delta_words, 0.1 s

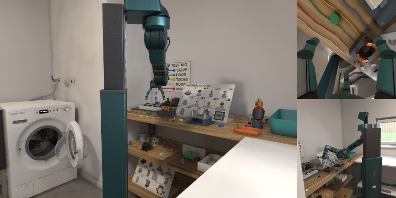R 57 153 1493, 0 100 0, 87 0 -49, 148, tips 0 -84 153, 73 42 153, -73 42 153. Base. Camera 296, 0 10 99, 100 0 0

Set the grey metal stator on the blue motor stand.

R right 9 down 4 near 1 cw 1 B500500500
